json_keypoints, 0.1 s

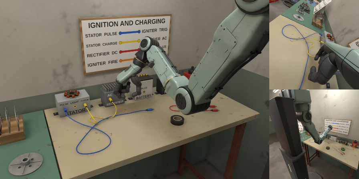R 604 58 83, -9 -9 -99, 40 91 -12, 15, tips 22 32 129, 23 81 131, 8 53 89, -13 48 80. Base. Camera -225 502 562, 79 -45 -42, -49 -87 1
{"arm": {"points": [615.4, 69.2, 202.2, 597.4, 42.0, 85.4, 611.5, 74.0, 81.1], "thumb": [21.9, 32.3, 128.5], "index": [22.9, 80.6, 130.7], "middle": [8.1, 52.6, 89.1], "ring": [-13.3, 48.2, 79.7]}, "base": [0.0, 0.0, 0.000]}

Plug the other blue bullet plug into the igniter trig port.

{"arm": {"points": [610.1, 41.4, 201.5, 600.9, 15.4, 83.4, 605.9, 50.2, 80.6], "thumb": [21.9, 32.2, 128.5], "index": [23.5, 80.0, 129.9], "middle": [8.1, 52.5, 88.4], "ring": [-13.3, 48.3, 79.0]}, "base": [-0.1, 0.0, 0.000]}
